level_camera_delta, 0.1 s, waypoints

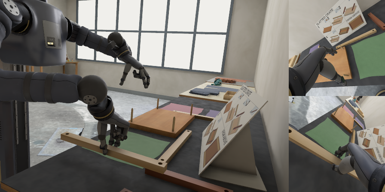R -86 286 607, 0 100 0, 45 0 89, 23, tips 15 27 124, 24 65 125, 7 65 125, -9 41 57, -21 41 52. L -39 135 971, 0 100 0, -98 0 19, 96, tips 15 12 123, 24 -105 124, 6 -106 125, -9 -40 67, -22 -39 60. Base. Camera 1160, 1 19 98, 100 -8 0

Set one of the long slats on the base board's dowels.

R499493502500500501486t502519494i499491497m499492497r500500499l500500500 L500500500t500496501i500507501m500504500r499500500l500500500
